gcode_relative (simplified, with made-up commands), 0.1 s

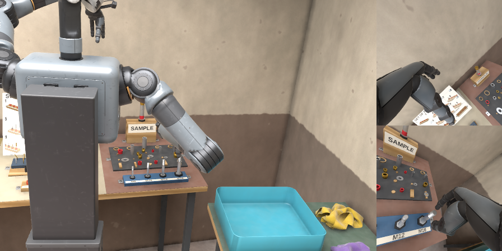R 396 -399 130, 0 0 -100, 88 -47 0, 16, tips 17 25 123, 26 72 126, 6 44 75, -13 40 66. L 610 -21 574, 0 0 -100, -100 0 0, 96, tips 17 13 122, 29 -106 123, 6 -107 125, -18 -107 121. Camera -1084 -203 875, 92 -13 -38, -11 -99 9

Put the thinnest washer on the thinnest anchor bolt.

T1 G91 G1 X0.1 Y0.3 Z0.3 A0.0 B0.0 C0.0 S14.7
T1 M100 (index) -0.2 -2.1 -0.5
T2 G91 G1 X0.0 Y-0.1 Z0.0
